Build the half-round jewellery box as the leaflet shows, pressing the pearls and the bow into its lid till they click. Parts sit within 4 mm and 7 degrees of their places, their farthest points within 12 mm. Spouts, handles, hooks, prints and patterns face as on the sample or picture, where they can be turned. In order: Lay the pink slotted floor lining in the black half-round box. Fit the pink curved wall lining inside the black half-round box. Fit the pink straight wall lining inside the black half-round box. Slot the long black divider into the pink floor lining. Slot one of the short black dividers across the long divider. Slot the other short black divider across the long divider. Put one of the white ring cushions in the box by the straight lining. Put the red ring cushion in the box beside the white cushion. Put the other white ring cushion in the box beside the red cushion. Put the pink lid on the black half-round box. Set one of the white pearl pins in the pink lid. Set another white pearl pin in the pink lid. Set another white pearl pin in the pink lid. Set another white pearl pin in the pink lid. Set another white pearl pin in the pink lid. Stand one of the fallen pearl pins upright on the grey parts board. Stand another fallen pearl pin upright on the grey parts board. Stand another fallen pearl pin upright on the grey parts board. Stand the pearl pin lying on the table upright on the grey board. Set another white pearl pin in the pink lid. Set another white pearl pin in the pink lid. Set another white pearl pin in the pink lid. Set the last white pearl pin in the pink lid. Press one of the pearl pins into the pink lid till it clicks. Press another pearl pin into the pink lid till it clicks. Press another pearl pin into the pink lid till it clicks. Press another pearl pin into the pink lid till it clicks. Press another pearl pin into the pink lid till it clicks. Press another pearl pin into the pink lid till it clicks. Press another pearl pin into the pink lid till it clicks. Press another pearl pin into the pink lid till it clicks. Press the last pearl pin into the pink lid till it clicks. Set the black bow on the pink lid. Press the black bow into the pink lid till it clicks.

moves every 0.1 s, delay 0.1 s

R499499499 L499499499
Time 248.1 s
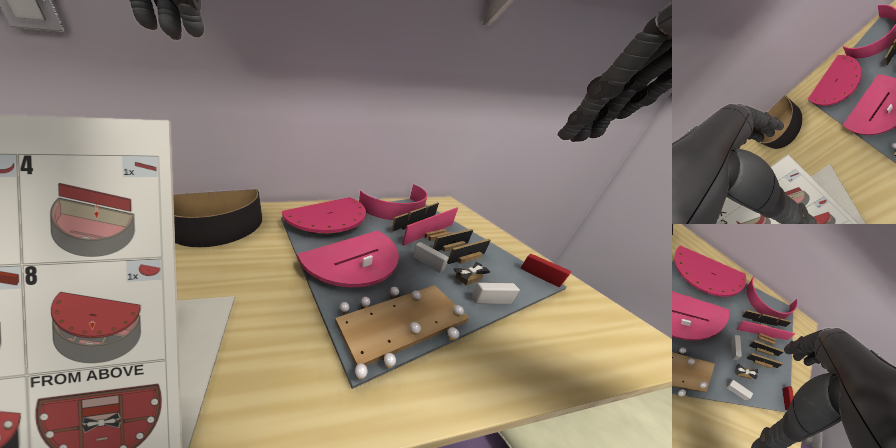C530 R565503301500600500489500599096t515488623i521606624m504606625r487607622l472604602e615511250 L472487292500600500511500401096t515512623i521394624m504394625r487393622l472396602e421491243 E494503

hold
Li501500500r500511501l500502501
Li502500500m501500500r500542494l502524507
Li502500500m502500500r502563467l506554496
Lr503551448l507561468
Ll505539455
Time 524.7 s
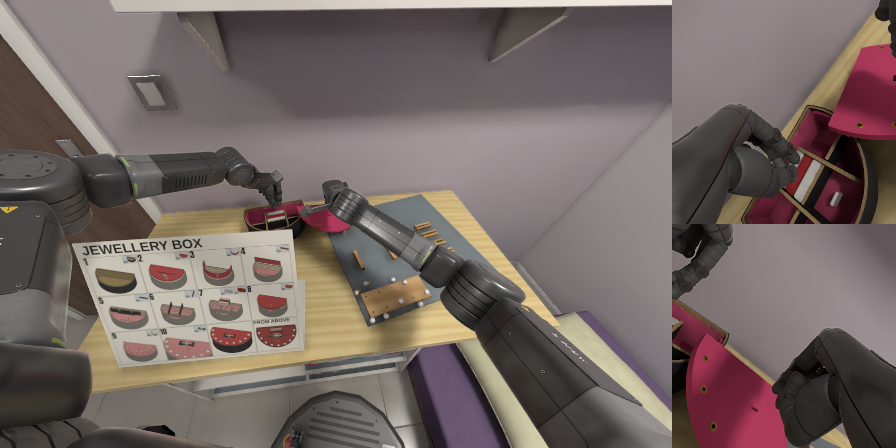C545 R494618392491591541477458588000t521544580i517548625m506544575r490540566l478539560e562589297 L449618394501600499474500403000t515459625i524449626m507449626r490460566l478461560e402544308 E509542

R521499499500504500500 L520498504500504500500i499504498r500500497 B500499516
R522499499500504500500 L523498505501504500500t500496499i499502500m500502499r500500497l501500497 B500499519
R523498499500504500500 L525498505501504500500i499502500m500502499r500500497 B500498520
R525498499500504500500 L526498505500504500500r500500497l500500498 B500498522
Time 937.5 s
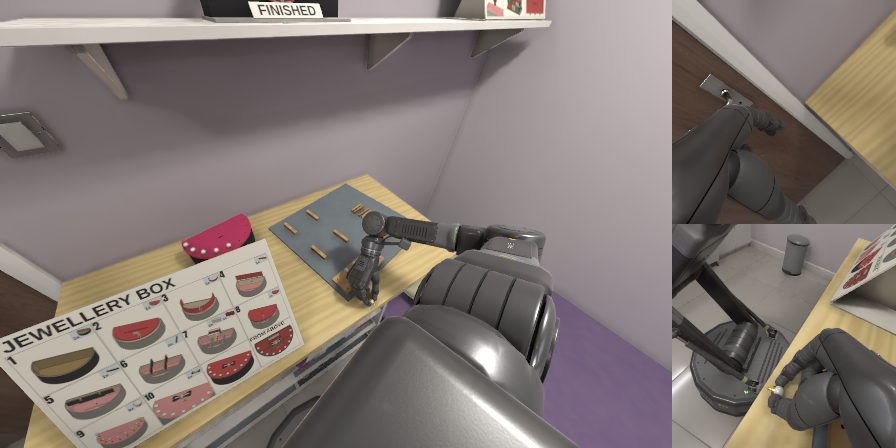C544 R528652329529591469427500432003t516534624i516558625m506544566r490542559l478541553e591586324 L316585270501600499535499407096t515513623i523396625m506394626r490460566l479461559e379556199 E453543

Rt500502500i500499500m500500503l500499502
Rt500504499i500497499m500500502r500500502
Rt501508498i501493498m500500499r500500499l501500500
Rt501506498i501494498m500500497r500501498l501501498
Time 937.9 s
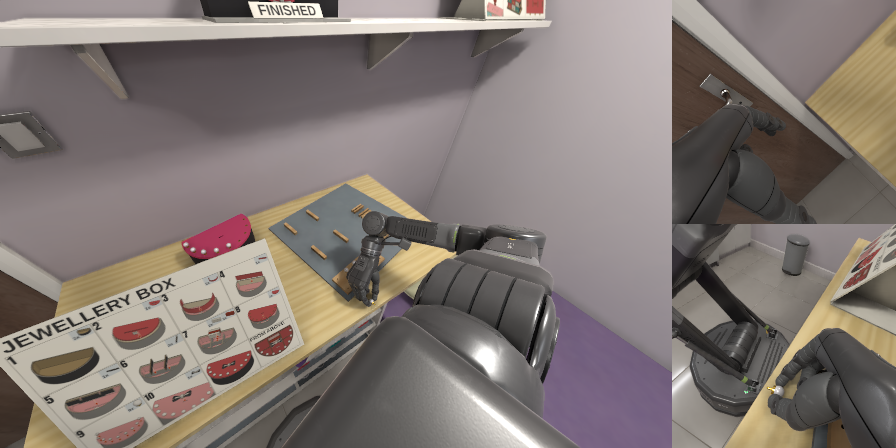C544 R528652329529591469427500432002t515534624i516558625m506544569r490541561l478539556e591586324 L316585270501600499535499407096t515513623i523396625m506394626r490460566l479461559e379556199 E453543

Rt501504499i501496499
Rt500503499i500497499m500500499l500500499
Ri500498499m500500501r500500501l500500501
Rm500500502
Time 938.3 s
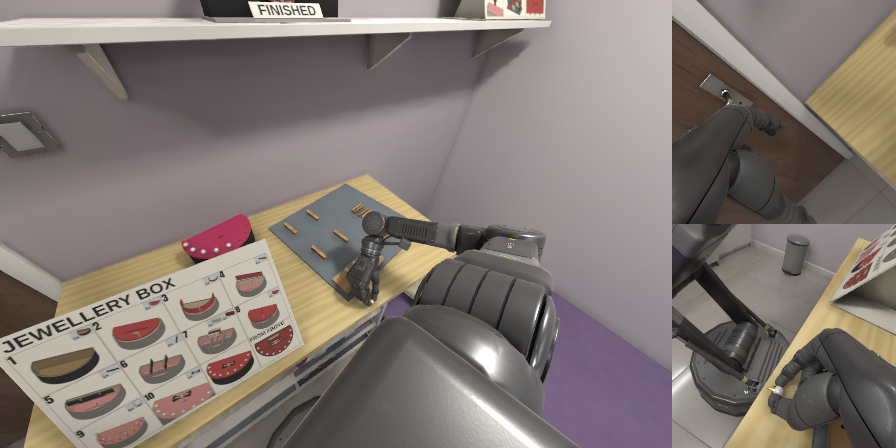C544 R528652329529591469427500432002t516534624i516558625m506544567r490542559l479540554e591586324 L316585270501600499535499407096t515513623i523396625m506394626r490460566l479461559e379556199 E453543

Rr500499502
Rt500507498i501493498r500499500
R500497500t500508498i501492498m500500497r500500498l500500498
R500493500501499501500t501508498
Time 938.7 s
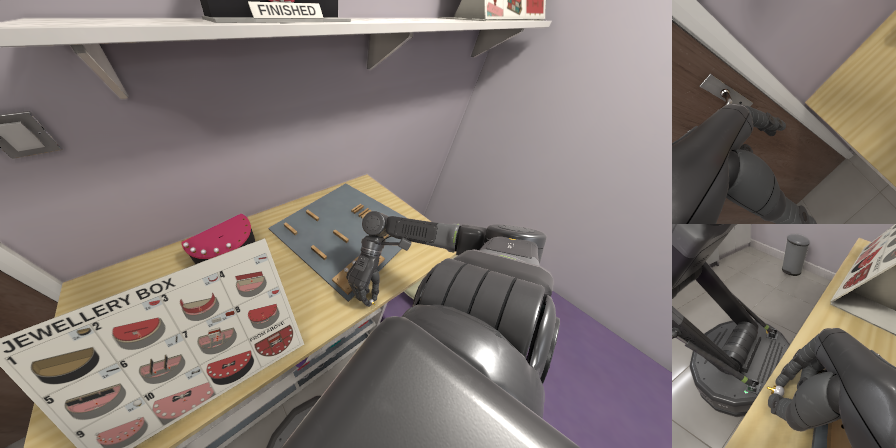C544 R528652329529591469427500432002t515534624i516558625m507544569r490541561l478540555e591586324 L316585270501600499535499407096t515513623i523396625m506394626r490460566l479461559e379556199 E453543

R499490500503499503500m500500497r500501497
R499491501507499508500t501506498i501494498m500501498l500501498
R499492503511498512500t501505499i501496499
R499493503513498514500t500503499i500497499m500500501r500500501l501500500
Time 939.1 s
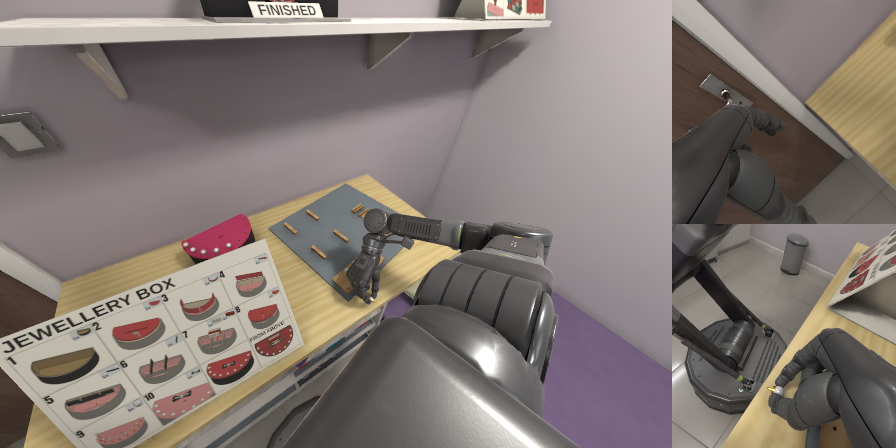C544 R528649330524593474428500431002t515534624i516558625m507544565r490542558l478541553e593584323 L316586270501600499535499407096t515513623i523396625m506394626r490460566l479461559e379556199 E453543

R498493503513498515500i500498499m500499502l501499502
R499493504513498515500t500502499m500499503r500499503l501499503
R499494505513498515500i500499500m500499503r500499503
R499495505513498515500t501504499i501497499m500500503l500500502
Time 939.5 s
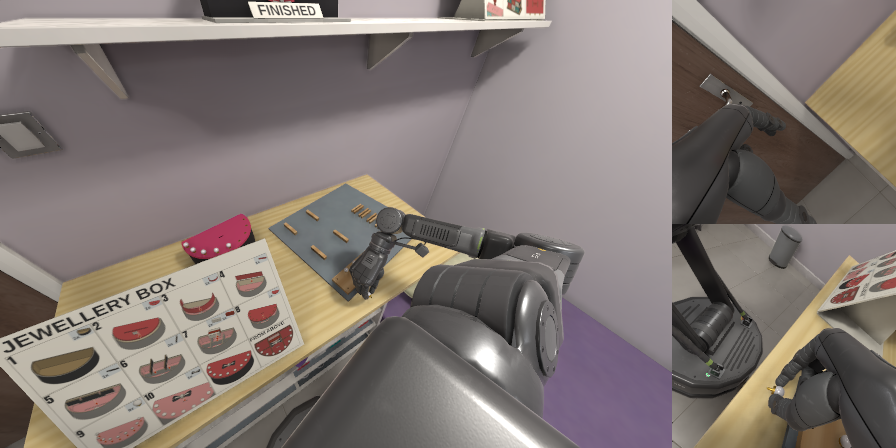C544 R526647333502600494430497428002t515534624i516558625m507544567r490541560l479540554e601586311 L316585270501600499535499407096t515513623i523396625m506394626r490460566l479461559e379556199 E453543

R499496504514497515500t501508498i501493498m499500500r499500500l500501500
R499496504514497515500i501492497m500500498r500501498l500501498
R498497504514498515500m500500497
R498497504513498515500m500500497r500501497l500501498e503511470
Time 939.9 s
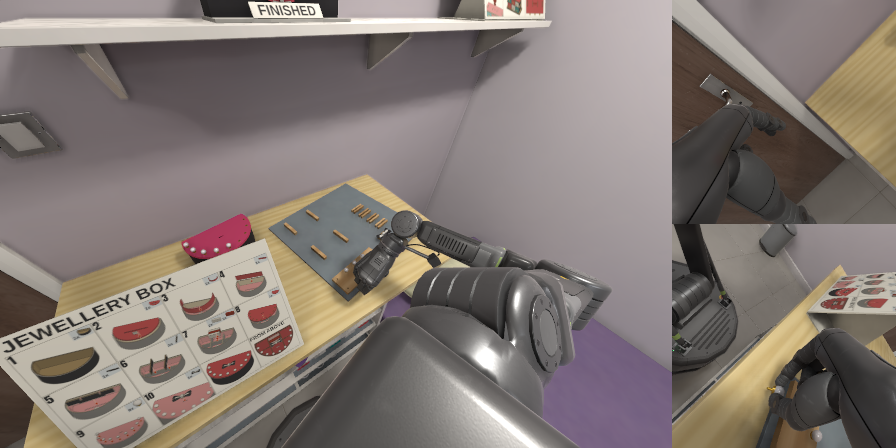C544 R525645335483598511433496426001t515535624i516558625m506544568r490541560l478541554e603590301 L316585270501600499535499407096t515513623i523396625m506394626r490460566l479461559e379556199 E453543

R498498504513498515500t501508498i501493498m500500497l500501498
R499498505513498515500r499501497
R498498505513498515500m500501498
R498498505513498515500t501506498i501494498
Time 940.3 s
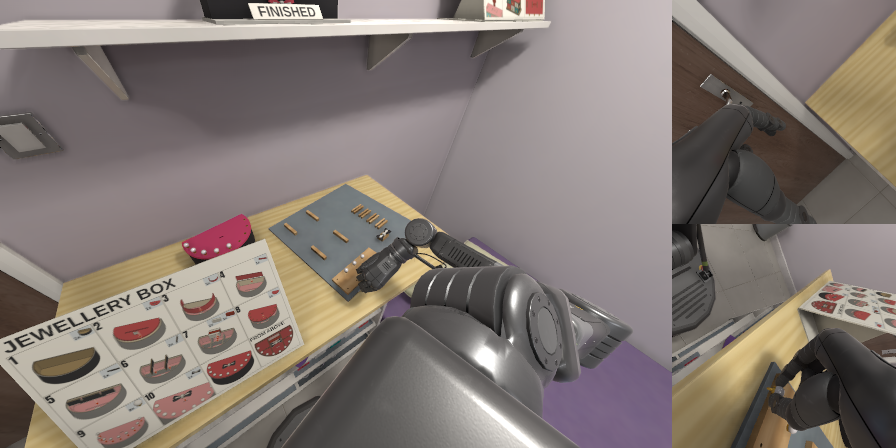C544 R523644338462588527436496423001t515535624i516558625m507544564r490542557l478542552e604595288 L316586270501600499535499407096t515513623i523396625m506394626r490460566l479461559e379556199 E453543

R498500505513498515500t501504499i501496499m500501500r500500501
R498502505513498515500t501503499i501497499m500500502l501499501
R498502505514497515500i500498499m500499503r500499503l501499502
R497503506514497515500t500502500m500499504r500499503l501498503
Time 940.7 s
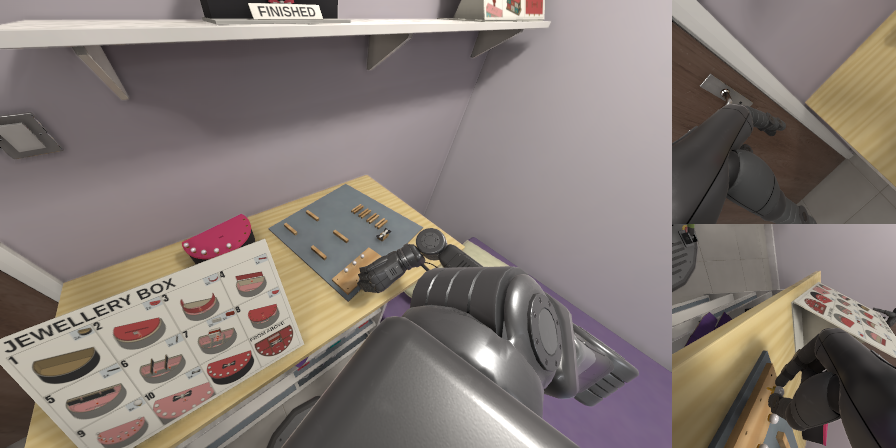C544 R522644341444572541439497421002t516534624i516558625m507545564r490542557l478542552e600602278 L316586270501600499535499407096t515513623i523396625m506394626r490460566l479461559e379556199 E453543

R497503506513498515500t500503499i500497499r500499503
R497503505512498514500t500507498i501493498r500500501
R498503504510498512500t501508498i501492498m500500498r500501499l500501499
R499504503507499508500m500500497r500501497l500501498
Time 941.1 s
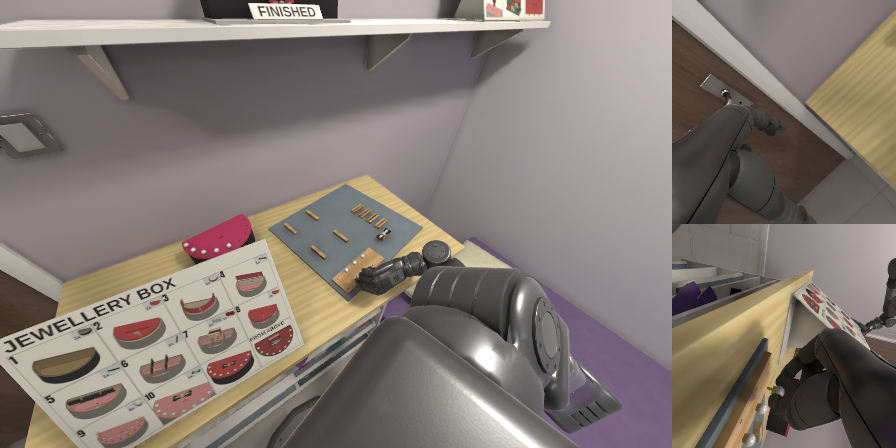C544 R520644343429550550442499418002t515534624i516558625m507544568r490541560l479540555e594609271 L316586270501600499535499407096t515513623i523396625m506394626r490460566l479461559e379556199 E453543

R499504502503500504500i501493498
R500502501501500501500t501505499i501495499m500501498l500501498
Rt500504499i500497499m500501500l501500500
R500500501t500503499i500498499m500500501r500500501
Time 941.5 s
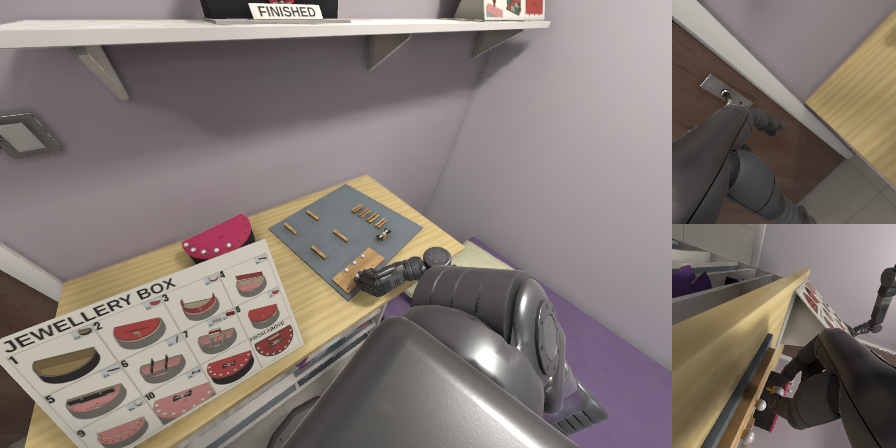C544 R520645344425541552443500418001t515534624i516557625m507544565r490542558l478541552e591612269 L316586270501600499535499407096t515513623i523396625m506394626r490460566l479461559e379556199 E453543

R500500500500500500500m500499503r500499502l501499502
Rt500502499i500498499m500499503r500499503l500499503
Ri500498500m500500503r500499503
Rm500500503
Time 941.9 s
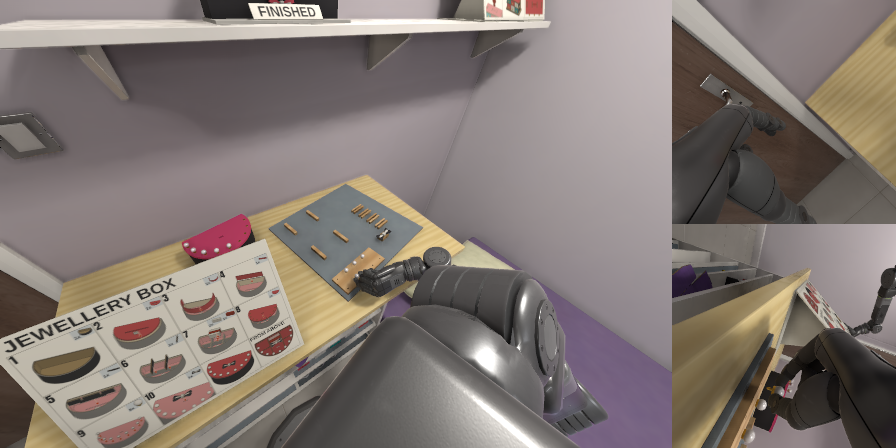C544 R520645344425541552443500418002t515534624i516558625m507544567r490541560l479540554e591612269 L316586270501600499535499407096t515513623i523396625m506394626r490460566l479461559e379556199 E453543

Rt501505499i501495499m500500501
Rt501504499i501496498
Rt500503500i500497499
R499500501
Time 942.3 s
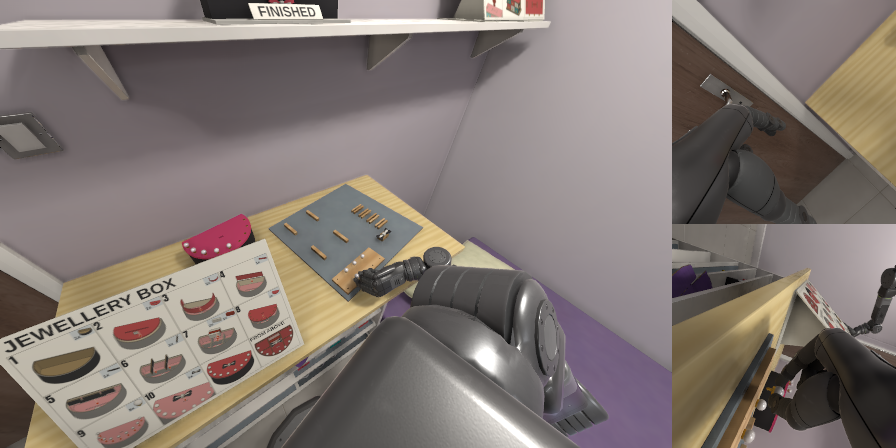C544 R520645344425541552443500418001t516534624i516558625m507544569r490541562l478540556e591612269 L316586270501600499536499407096t515513623i523396625m506394626r490460566l479461559e379556199 E453543

hold
hold
Rt500502499i500498499m500500501l501500501
Rr500500501
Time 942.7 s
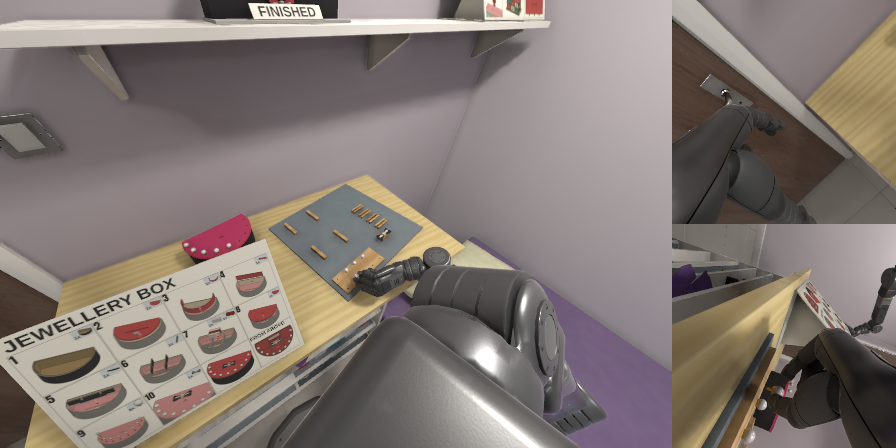C544 R520646344425541552443500418002t515534625i516558626m507544569r490541562l478540556e591612269 L316586270501600499535499407096t515513623i523396625m506394626r490460566l479461559e379556199 E453543

hold
Rt500502500m499500501r500500501l500500501
Rr500500501
Ri500498500
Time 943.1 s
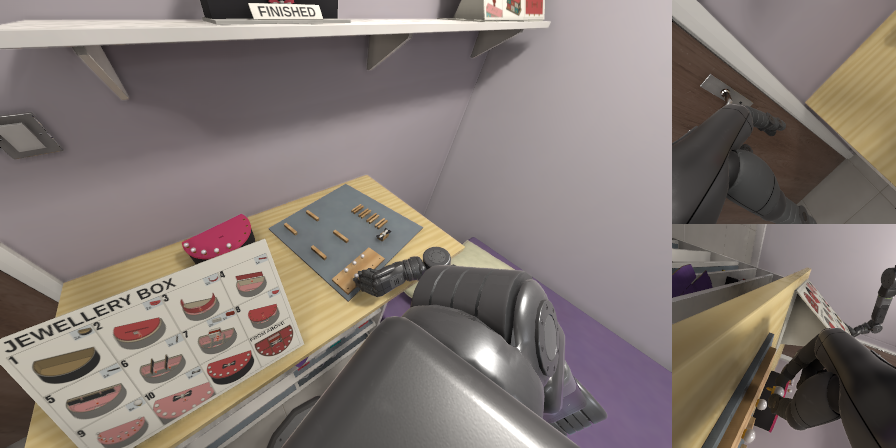C544 R520646344425541552443500418002t515534624i516558625m507544570r490541562l479540557e591612269 L316586270501600499535499407096t515513623i523396625m506394626r490460566l479461559e379556199 E453543

Rm500500501
hold
Rt500501499
hold
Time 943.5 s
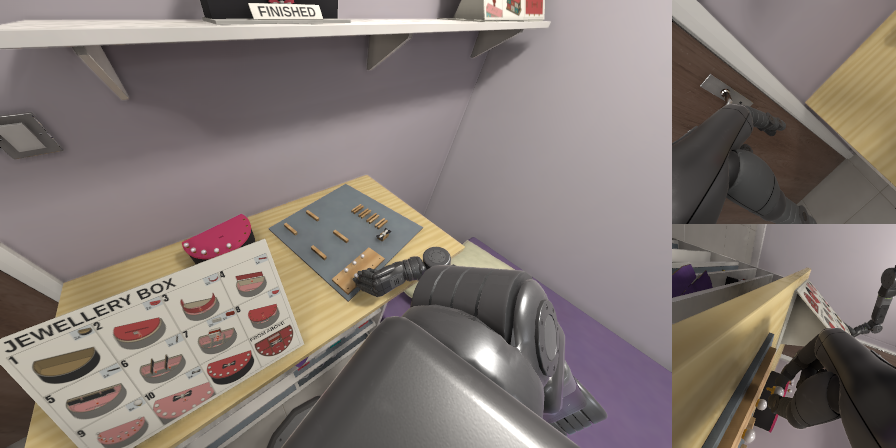C544 R520646344425541552443500418002t515534625i516558626m506544571r490541563l479540557e591612269 L316586270501600499535499407096t515513623i523396625m506394626r490460566l479461559e379556199 E453543

Rr500500501
Ri500499500
Rl500500501
R500500500
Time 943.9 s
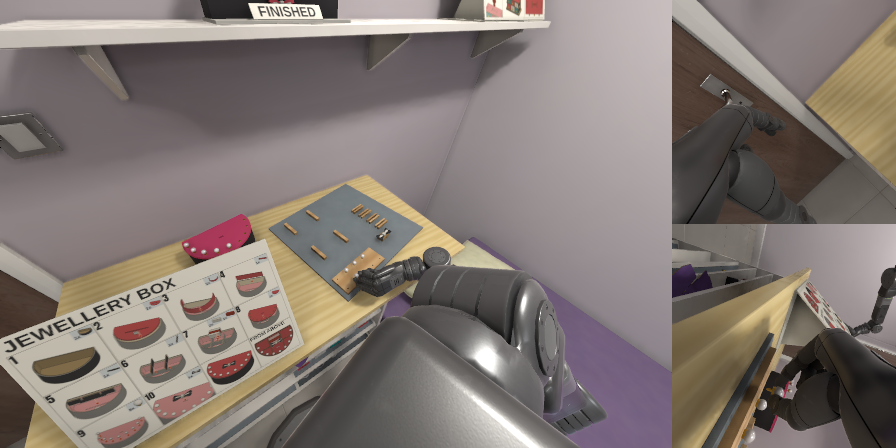C544 R520646344425541552443500418003t515533624i516558626m506544571r490541564l479540557e591612269 L316586270501600499535499407096t515513623i523396625m506394626r490460566l479461559e379556199 E453543

R501502499
R502503499m500500501
R502503499
R501502499
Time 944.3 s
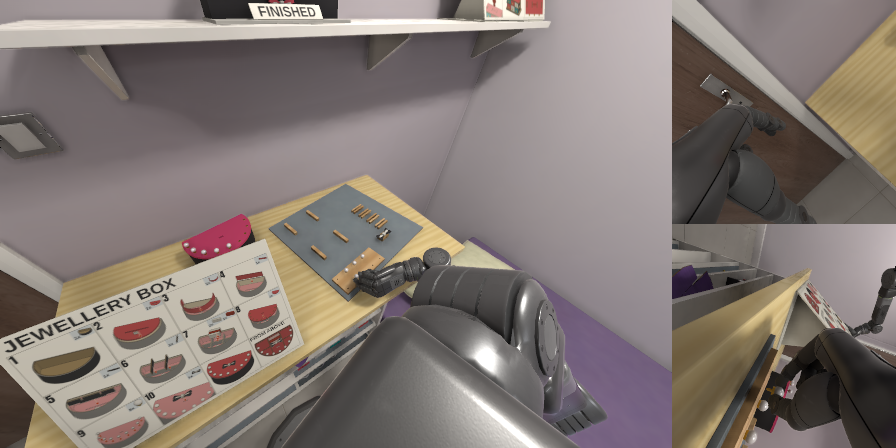C544 R520647344425541552443500418003t515534624i516559626m506544572r490541564l478540558e591613269 L316586270501600499535499407096t515513623i523396625m506394626r490460566l479461559e379556199 E453543

hold
R500501500
Ri500498499
hold
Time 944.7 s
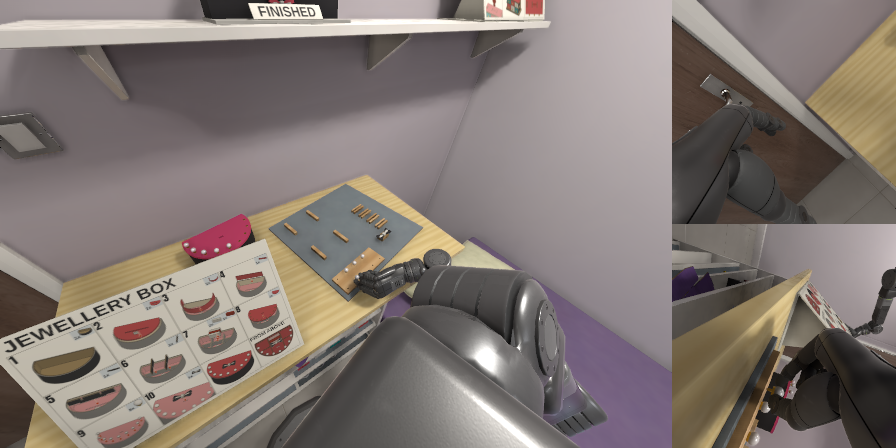C544 R520647344425541552443500418003t515534624i516559626m506544572r490541564l478540558e591613269 L316586270501600499535499407096t515513623i523396625m506394626r490460566l479461559e379556199 E453543

R500499500
hold
Ri500499500
hold
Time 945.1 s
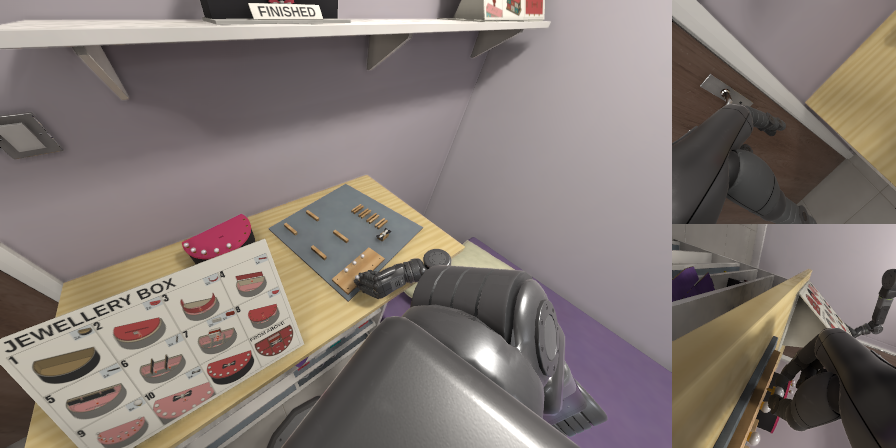C544 R520647344425541552443500418002t515533624i516558625m506544572r490541564l478540558e591613269 L316586270501600499535499407096t515513623i523396625m506394626r490460566l479461559e379556199 E453543

hold
hold
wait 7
R499499499
R499500499
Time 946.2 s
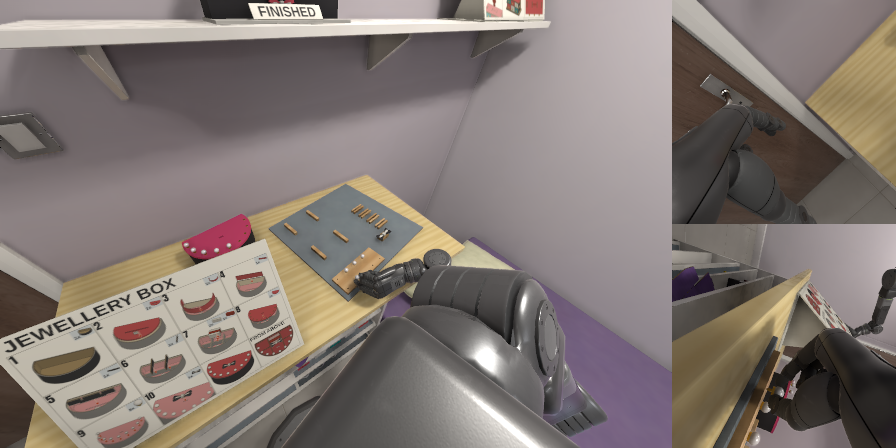C544 R520647344425541552443500418003t515533624i516558626m506544572r490541564l478540558e591613269 L316586270501600499535499407096t515513623i523396625m506394626r490460566l479461559e379556199 E453543

hold
R500502500
R500502501
R500502501
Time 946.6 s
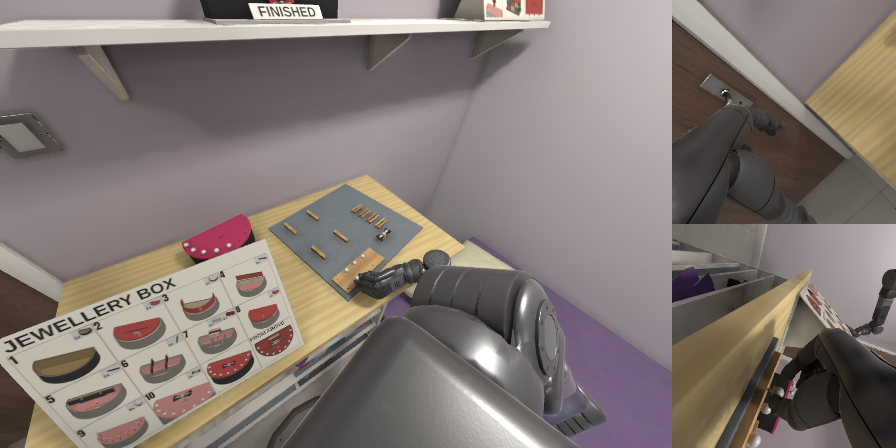C544 R520648344425541552443500418003t515533624i516558626m506544572r490541564l478540558e591613268 L316586270501600499535499407096t515513623i523396625m506394626r490460566l479461559e379556199 E453543

R500501500
R500501500
R500501500
hold
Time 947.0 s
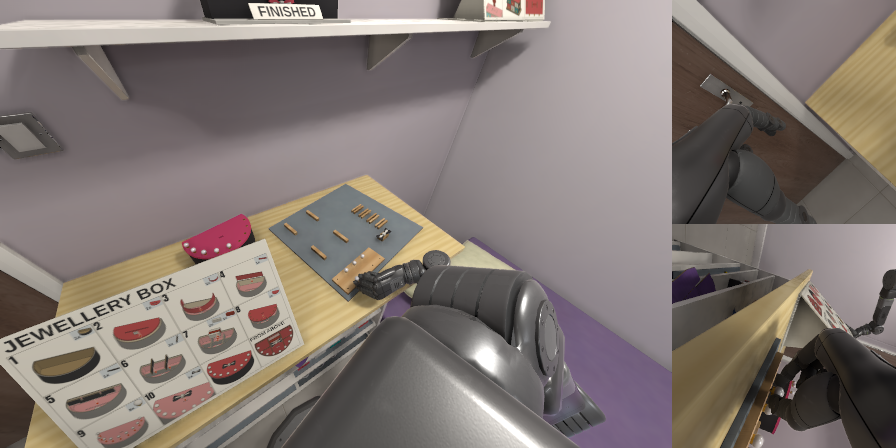C544 R520648344425541552443500418003t515533624i516558626m506544572r490541564l478540558e590613269 L316586270501600499535499407096t515513623i523396625m506394626r490460566l479461559e379556199 E453543

hold
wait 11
Rt500501500i500499500
Rt500499500i500501500
hold
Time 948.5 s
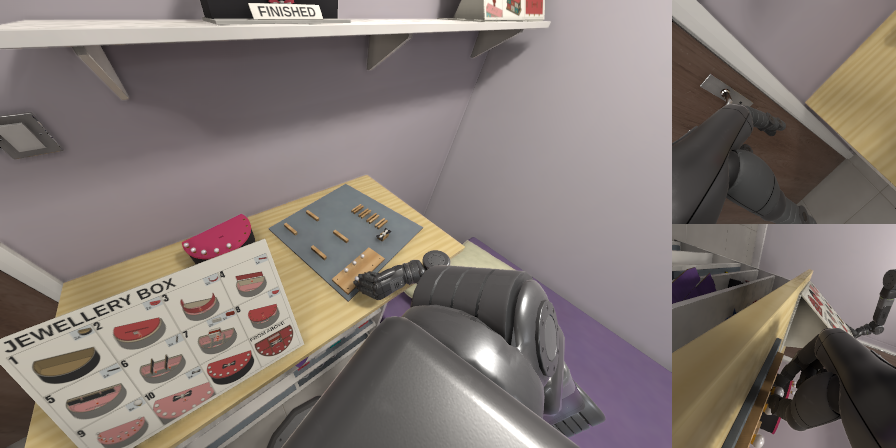C544 R520649344425541552443500418003t515533624i516559626m506544572r490541564l478540558e590613269 L316586270501600499535499407096t515513623i523396625m506394626r490460566l479461559e379556199 E453543

Rt500498500i500502500
Rt500497500i499503500
Rt500496500i499506500
Rt500499500i499504500m500500501r500500501l500500501
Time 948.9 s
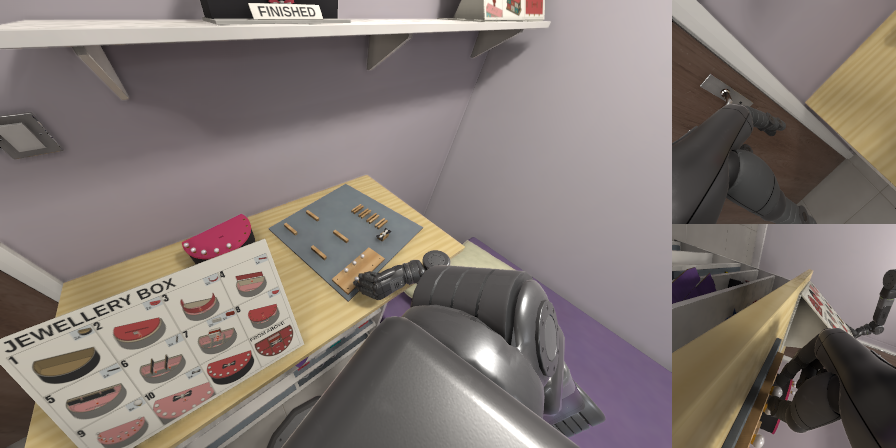C544 R520649344425541552443500418008t515530624i515561626m506544573r490541564l478540558e590613269 L316586270501600499535499407096t515513623i523396625m506394626r490460566l479461559e379556199 E453543

hold
Rm500500501r500499501
Rr500499501l501499501
Rm500500501
hold
R500497500t500499500
R500493500
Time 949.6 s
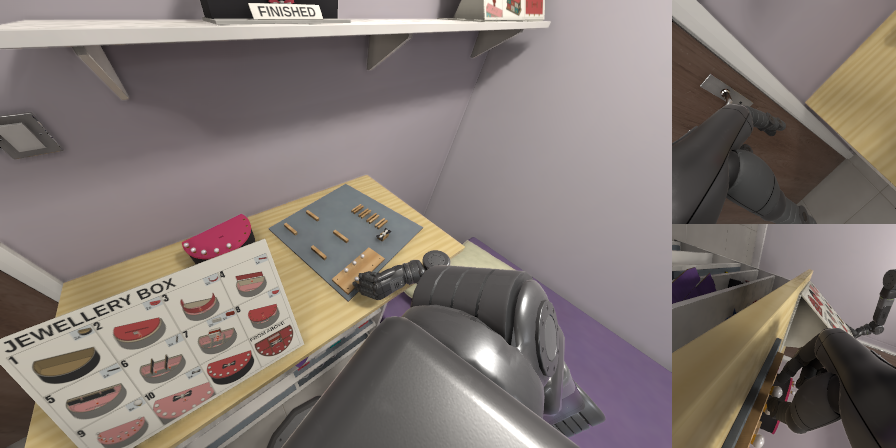C544 R520649344425541552443500418009t515530624i515564626m506544574r490540566l479539560e590613269 L316586270501600499535499407096t515513623i523396625m506394626r490460566l479461559e379556199 E453543

R500487500499501499500e507494500
R499482500498503498500e509491498
R498484500496507495500
R498489500493512492500
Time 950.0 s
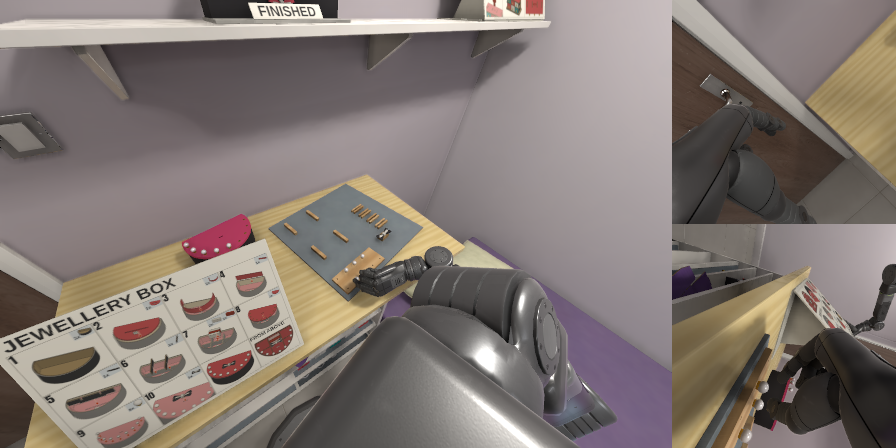C544 R520643344428543554440500420010t515529624i515564626m506544574r490540566l479539560e592611268 L316586270501600499535499407096t515513623i523396625m506394626r490460566l479461559e379556199 E453543

R498494500491514490500
R497495500490515490500
R497495501490515491500
R497495501490515491500
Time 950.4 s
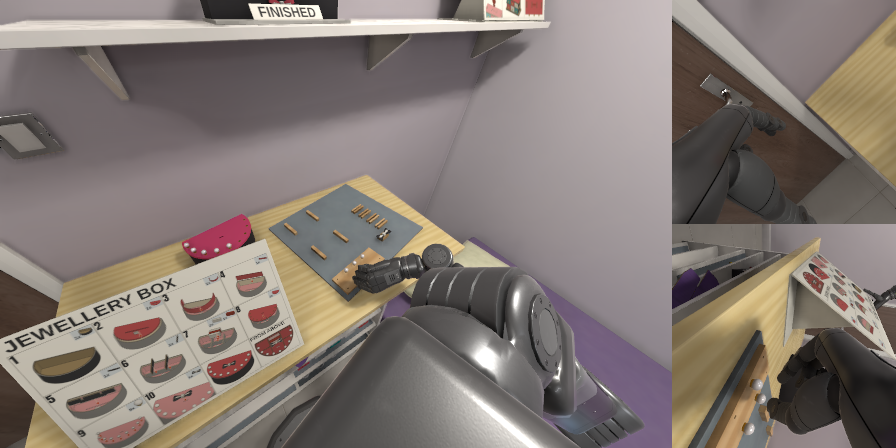C544 R520642344446559560426500433010t515529624i515564626m506544574r490540566l479539560e596607266 L316586270501600499536499407096t515513623i523396625m506394626r490460566l479461559e379556199 E453543

R497496501489514492500
R497496501488514492500
R497496501487515493500
R498496501487515494500
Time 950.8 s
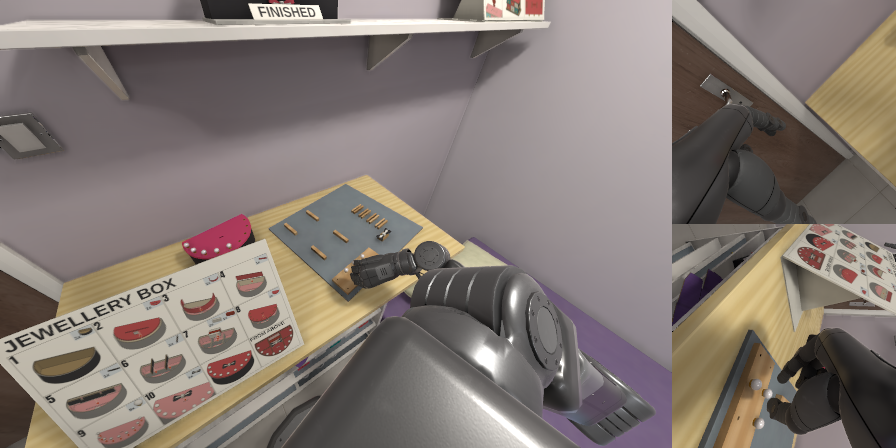C544 R520641344466574558414500449010t515529624i515564626m506544574r490540566l479539560e599604268 L316586270501600499535499407096t515513623i523396625m506394626r490460566l479461559e379556199 E453543

R498495502487515495500
R498496502487515495500
R497496502487515495500
R497496503486515496500
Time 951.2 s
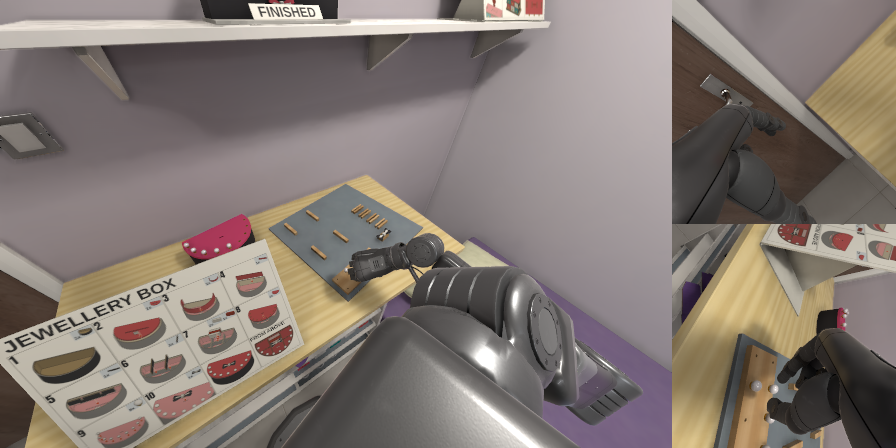C544 R519640345484586549405500468010t515529624i515564626m506544574r490540566l479539560e600603274 L316586270501600499535499407096t515513623i523396625m506394626r490460566l479461559e379556199 E453543

R498496503486515497500
R498497502486515498500
R498496502486515499500
R499496503486515499500
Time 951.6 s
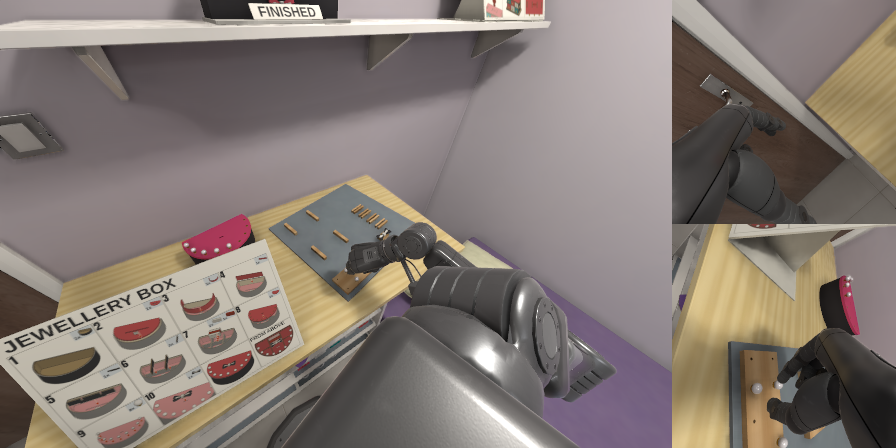C544 R519639345496594533401500489010t515529624i515564626m506544574r490540566l479539560e598605280 L316586270501600499535499407096t515513623i523396625m506394626r490460566l479461559e379556199 E453543

R499496503486515500500
R499497503486515501500
R500497503486514501500
R500497503487513502500
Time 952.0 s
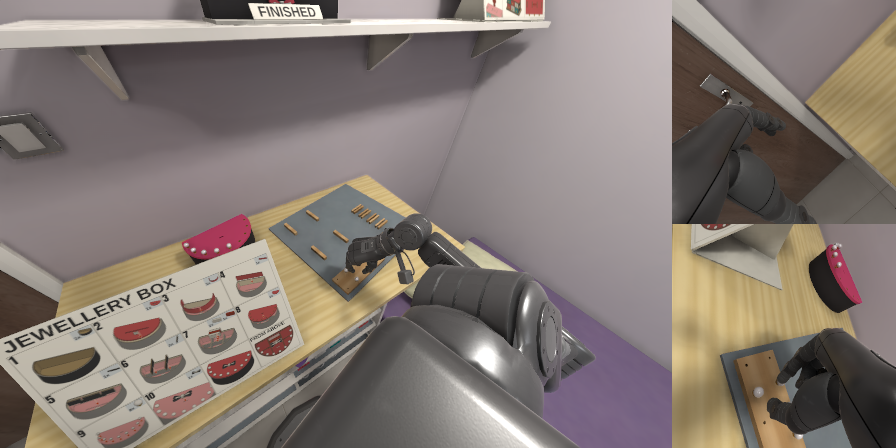C544 R519638345501599514401500510010t515529624i515564626m506544574r490540566l479539560e596607286 L316586270501600499536499407096t515513623i523396625m506394626r490460566l479461559e379556199 E453543

R500497502490510502500
R500499501494507501500
R500499500497504500500
hold
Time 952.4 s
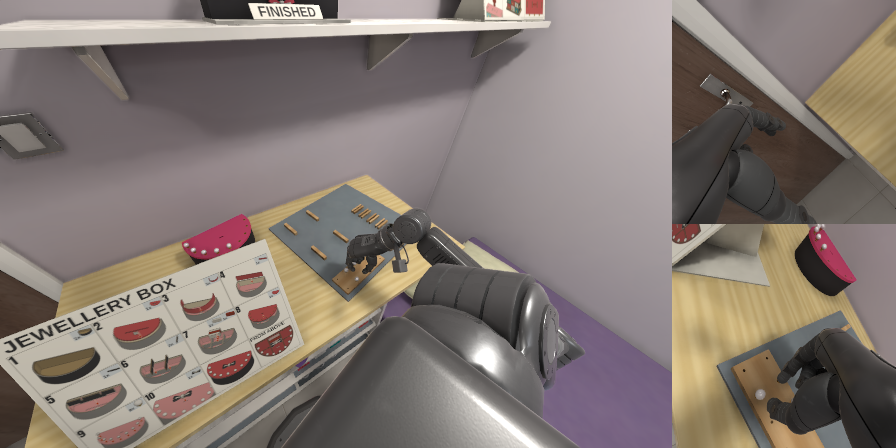C544 R519637346500600501403500523010t515529624i515564626m506544574r490540566l479539560e594608288 L316586270501600499536499407096t515513623i523396625m506394626r490460566l479461559e379556199 E453543

hold
R500499500500500501500
hold
hold
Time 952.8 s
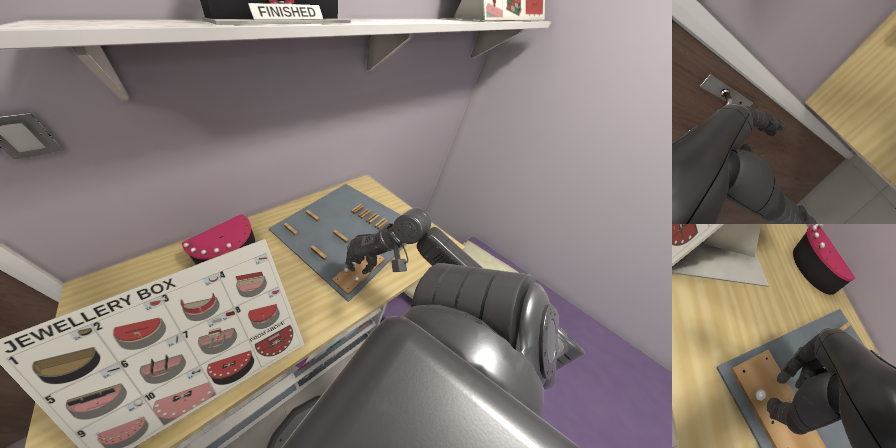C544 R519637346500600500403500524010t515529624i515564626m506544574r490540566l479539560e594608288 L316586270501600499536499407096t515513623i523396625m506394626r490460566l479461559e379556199 E453543

hold
Rt500499500i500502500
Rt500491502i500512502m499501511
Rt500476502i502526501m498514534
Rt500465500i505534499m499536547
Rt500468497i505529497m499557537
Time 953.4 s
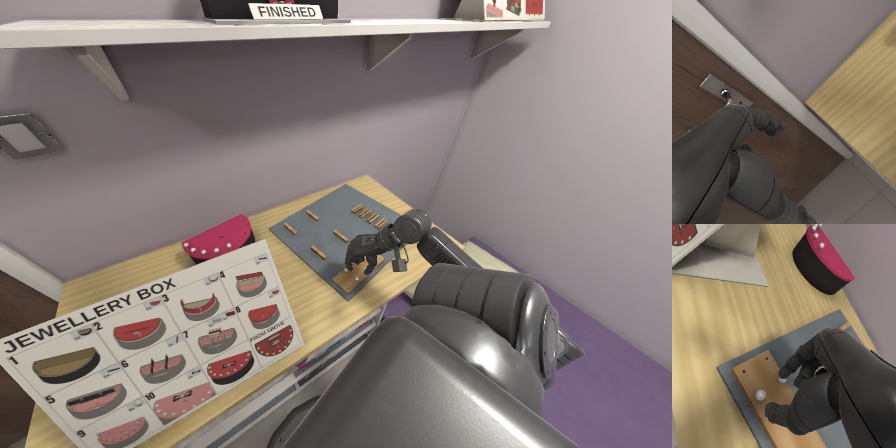C544 R519637346500600500403500524026t515520626i515576628m505545589r490540566l479539560e594608288 L316586270501600499535499407096t515513623i523396625m506394626r490460566l479461559e379556199 E453543

Ri507517497m502548517
Rm502529502
hold
hold
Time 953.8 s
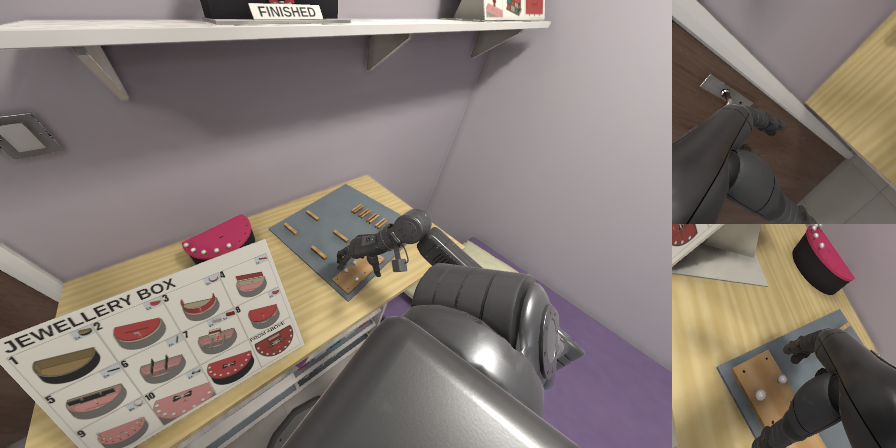C544 R519637346500600500403500524096t515489623i523605624m506602626r490540566l479539560e594608288 L316586270501600499535499407096t515513623i523396625m506394626r490460566l479461559e379556199 E453543

hold
Rm500501500
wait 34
R500501500t500502500i500498500m500497500
R500502500t500507501i500493501m500492500
R500502500t500512501i500488501m500487500e497504499
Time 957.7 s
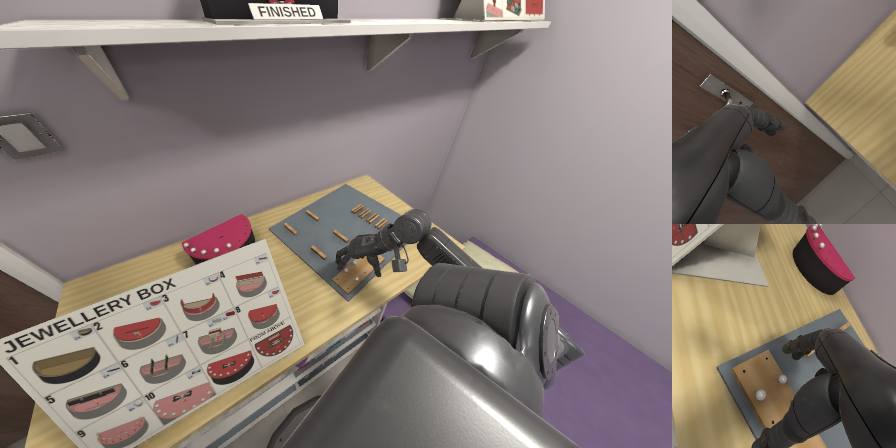C544 R519637346500600500403500524096t515490623i524604625m506605625r490540566l479539560e594608288 L316586270501600499535499407096t515513623i523396625m506394626r490460566l479461559e379556199 E453543

R500502500t500515501i500486500m500487500
R500502500t500513500i500488500m500488500
R499502500t500512500i500489500m500488500
R500502499t500513500i500487500m500488500
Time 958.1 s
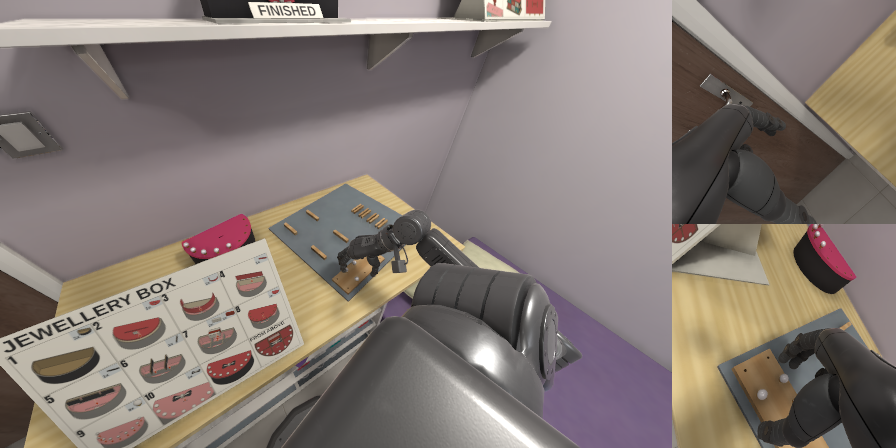C544 R519638346500600500403500524067t515506624i524588625m506589625r490540566l479539560e593609288 L316586270501600499535499407096t515513623i523396625m506394626r490460566l479461559e379556199 E453543

R500502500t500513500i500488500m500488500
R500502500t500511500i500488500m500488500
R500502500t500509500i500488500m500488500
R500502500t500509500i500488500m500488500
